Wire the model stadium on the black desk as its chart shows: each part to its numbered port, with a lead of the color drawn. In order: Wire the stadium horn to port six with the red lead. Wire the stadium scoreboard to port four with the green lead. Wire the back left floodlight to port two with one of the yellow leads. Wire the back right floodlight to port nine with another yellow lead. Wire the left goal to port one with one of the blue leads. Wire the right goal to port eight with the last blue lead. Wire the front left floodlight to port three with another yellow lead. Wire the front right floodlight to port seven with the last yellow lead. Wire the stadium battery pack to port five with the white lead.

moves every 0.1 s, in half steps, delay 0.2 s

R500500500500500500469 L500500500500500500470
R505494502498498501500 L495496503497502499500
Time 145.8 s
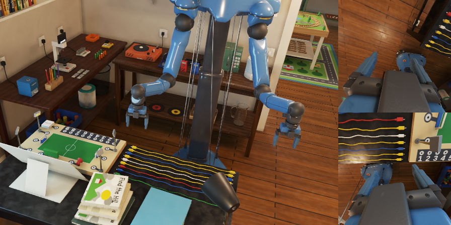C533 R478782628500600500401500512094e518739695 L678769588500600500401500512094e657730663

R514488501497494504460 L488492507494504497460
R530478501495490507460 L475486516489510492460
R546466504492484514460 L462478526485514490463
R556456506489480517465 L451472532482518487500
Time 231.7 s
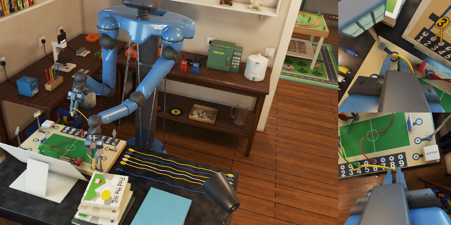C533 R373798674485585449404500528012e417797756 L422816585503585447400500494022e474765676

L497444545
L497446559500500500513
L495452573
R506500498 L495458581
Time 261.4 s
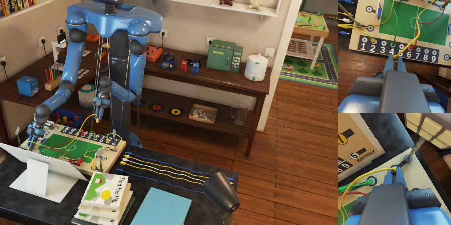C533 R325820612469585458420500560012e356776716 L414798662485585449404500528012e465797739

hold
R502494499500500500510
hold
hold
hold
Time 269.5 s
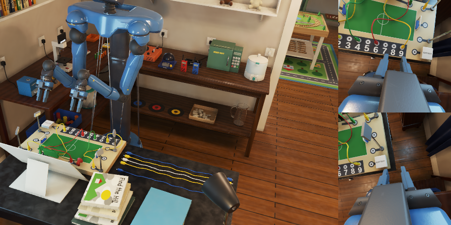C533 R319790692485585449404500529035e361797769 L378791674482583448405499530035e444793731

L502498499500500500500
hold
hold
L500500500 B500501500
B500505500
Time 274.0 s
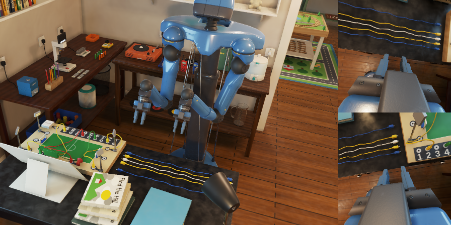C533 R478790648485585449404500528035e519797725 L538790631483583448404498529035e602793689

R497502497504494505500 L510502493501506496500
R495506491510488512500 L528506483501514489500
R491512484516482520500 L549510469501524483500
R487516477522474527500 L567514457501532475500
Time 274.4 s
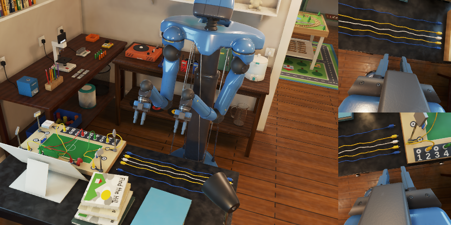C533 R478791648484586451403495524035e518797724 L540791629483584449406502534035e604793688

R486518475526470532500 L576516453499534469500
R486518475529468533500 L577518450496536464500
R487518477528468531500 L576516453494534460500
R487516477529470529500 L574516453496532457500
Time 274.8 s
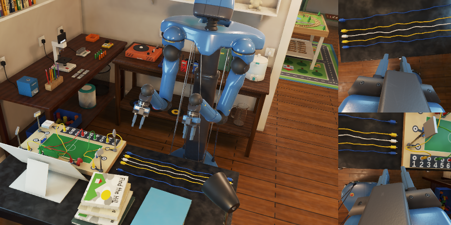C533 R475795642473589463404471499035e516796718 L556795619490587452421522557035e610795687

R487516477531472528500 L571516456497530455500
R487516479533474528500 L567514457499528452500
R487516479535474525500 L565514458502526451500
R487516479536474525500 L563514459504526451500
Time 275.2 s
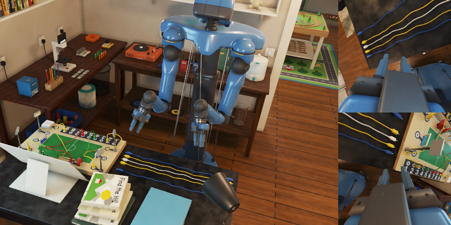C533 R472799637460589477416455470035e516795711 L572798609507587451447545572035e612795685

R487516477538474522500 L561512461508524450500
R487516477540474522500 L558510464511520451500
R487516479543476519500 L556510465515518452500
R487516479543478519500 L554512465517518453500
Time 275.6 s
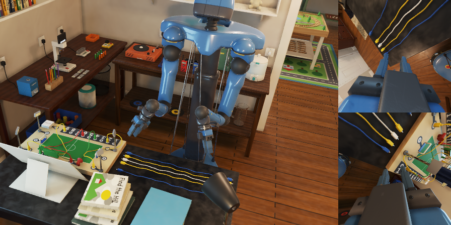C533 R469803632448585494433455441035e516792703 L586801601530583453480554582035e611794682

R487514477542480517500 L554512463522516454500
R487514479542480517500 L556512465524514455500
R492516481539478518500 L556510465527510457500
R497516484535476519500 L556512465529508458500
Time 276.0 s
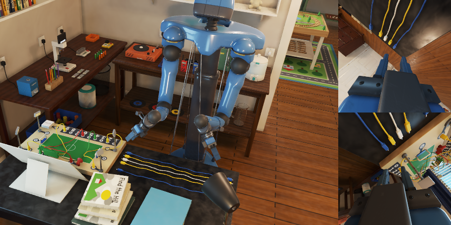C533 R466806627437576512450471419035e516789694 L598804593553575461508541591035e609792676

R504516486533474520500 L558512464531508457500
R514518492531472520500 L556514465531508457500
R524522495528474519500 L534524473525512464500
R526526496525478515500 L508534485519514472500
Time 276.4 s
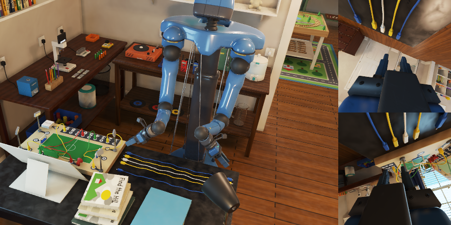C533 R467810624423562517470489405035e519789693 L610807585574562474523513596035e607789667

R522526498515484510500 L487540500509510483500
R514528498507492504500 L479538506504506493500
R508522500 L485530506501502498500
R502514499 L494518502
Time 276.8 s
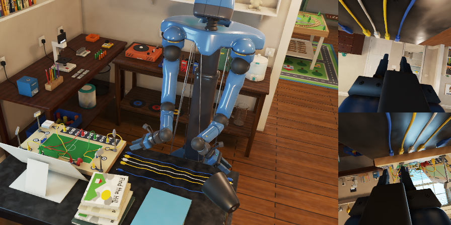C533 R471816624417553515482500402035e522790695 L610815583581553473531500595035e605788666

R500508500500500500500 L498508499
hold
L500500500
L501500502
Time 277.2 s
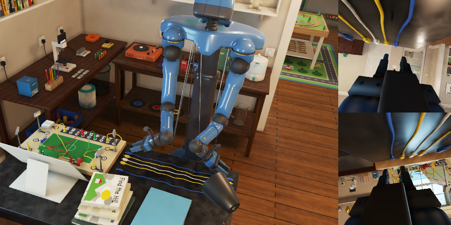C533 R472818623417553515482500402035e522790695 L609818583581553473531500595035e604788666

hold
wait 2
R496504501500502500496 L504504499500498500496
R492510502500504500490 L510510497500498500490
R487516504500508500500 L515516495500498500500
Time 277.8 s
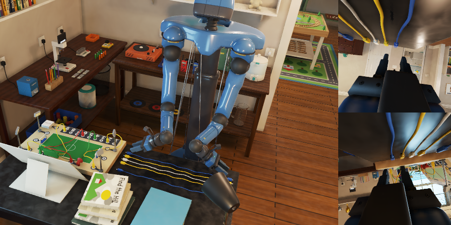C533 R472818623417553515482500402035e522789694 L609818583581553474531500595035e605788666

R483520505500510500489 L517520495500496500495
R484522503500510500500 L515522495
R488522501500506500500 L511522495500498500500
R492522502 L508524498
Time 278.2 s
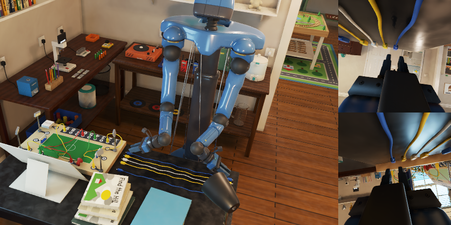C533 R469822624418553520476500403022e521788692 L612822582581553476529500596022e605787665

R497522503 L504522499
R498518501 L504518499
R498514501 L502512499
R498508501
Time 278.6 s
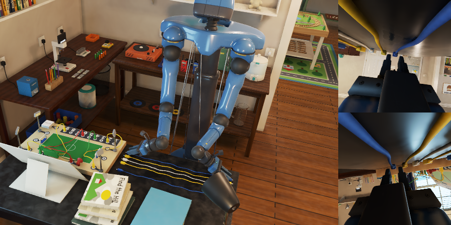C533 R467827625418553522474500403022e520788691 L614827582582553476528500596022e606787665

L500502500
hold
R500502500500500500478 L500502500500500500478
hold
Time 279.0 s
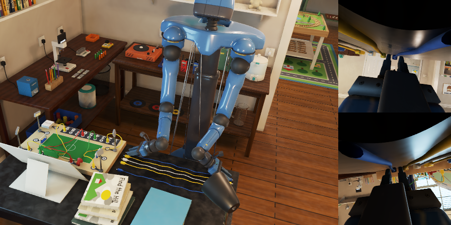C533 R467828625418553522474500403022e520788691 L614828582581553476528500596022e606787664

hold
hold
hold
hold
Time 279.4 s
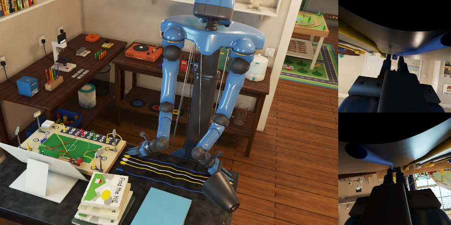C533 R467828625418553522474500403012e520788691 L614828582582553476528500596013e606787665

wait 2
R499496498 L500496500
R499490498499500498500 L500488500
R501476504495502497500 L499474504497498505500
R507462508488504495500 L498462509491496511500
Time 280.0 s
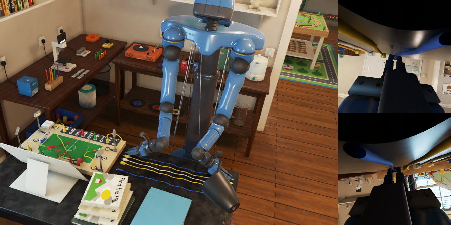C533 R467828625418553522474500403012e520788691 L614828582581553476528500596012e606787665

R515454514476510490500 L497454518483492522500
R520450519465514487500 L496450528477486530500
R523448522458516483500 L493448531473484537500
R526446524453518483500 L493448533472484540500
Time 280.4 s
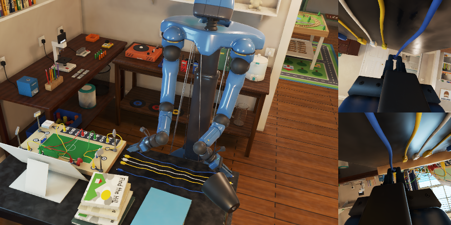C533 R469819627422561518469488406012e520790697 L613819584575561474523512596012e609790670

R526448526453518483500 L493448533472482540500
R524450526455518482500 L493450533470482540500
R524452526457518481500 L494454535470484540500
R523456529457518481500 L496454537471486538500
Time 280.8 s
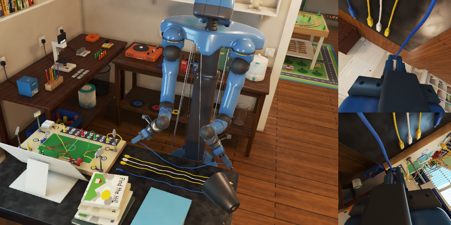C533 R475808632433574503454462419012e521793705 L611808592558575468504537593012e614793677

R524456532455516482500 L497454538471486538500
R525454534453516483500 L497456540470484540500
R525456534455518482500 L499456540472484540500
R524460532459516483500 L499458538475484536500
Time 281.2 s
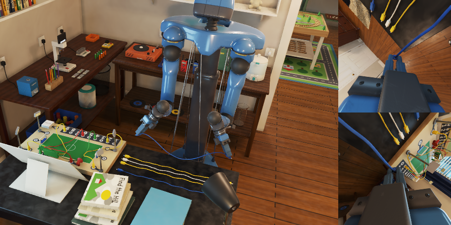C533 R480798639443581484439446442012e521796715 L610798600539581455480555581012e619796686

R518470524469512486500 L498470528481488528500
R510480514481508491500 L499482517489492518500
R504492505491504497500 L500492508
L501498502499500502500
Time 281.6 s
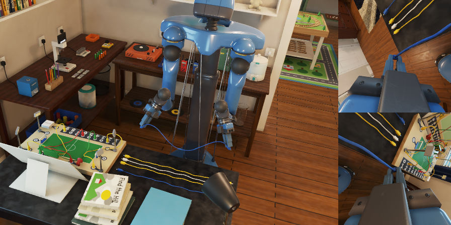C533 R485790645450580467427441466012e522797723 L610790607524580445458560568012e623797693

hold
R500498500500500500500 L500498500500500500500
L500498500
hold
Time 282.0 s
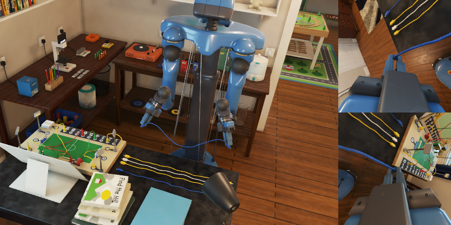C533 R485790645451580466426441468012e522797723 L610789608522580444456560567012e623797693

hold
hold
L500500500 B500498500
B500492500
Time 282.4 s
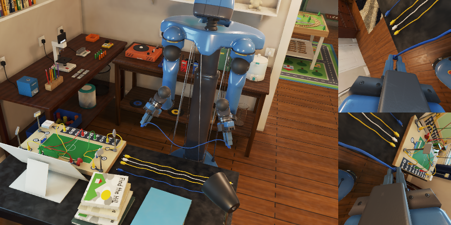C533 R485789645451580466426441468012e522797723 L610789608522580444456560567012e623797693

B501483500
B502473500
B502465500
B502458500
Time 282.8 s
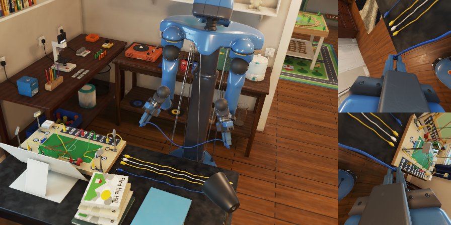C533 R481789646450580466427440468012e515797725 L606789609522580444456559567012e616797695

B502452500
B502447500
B502443500
B503440500
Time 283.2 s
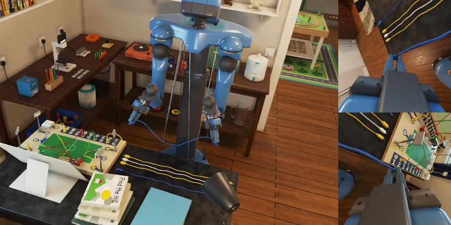C533 R461789651451580466426440468012e495797730 L586789614522580444456559567012e596797700

B503438500
B503438499
B503440499
B503443500
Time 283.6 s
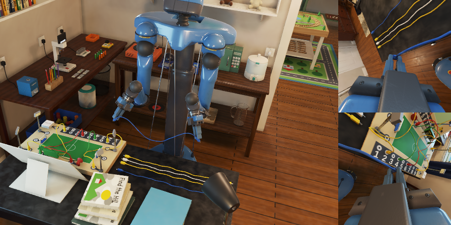C533 R435789657451580466426441468012e469797736 L560789620522580444456560567012e570797706

B503447500
B502452500
B502458500
B502466500
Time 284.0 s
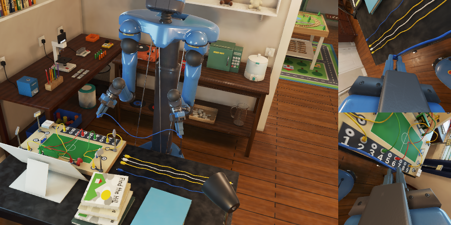C533 R411789663451580466426441468012e446797742 L536789626522580444456560567012e547797712

B501474500
B500483500
B500492500
hold
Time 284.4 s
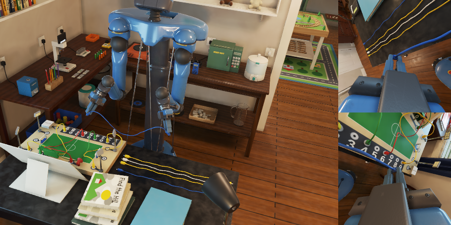C533 R397790667451580466426441468012e434797745 L522789629523580444456560567012e535797715

hold
hold
hold
hold
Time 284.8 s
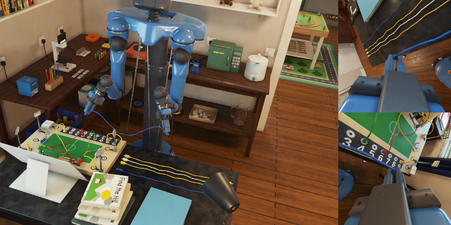C533 R397789667450580466426440468012e434797745 L522789629522580444456559567012e535797715

R487498504499502498500 L487496504497496503500
R473494506496504495500 L471494507494492508500
R449488511493508490500 L451492510491488513500
R429486515492512486500 L433488514489484518500
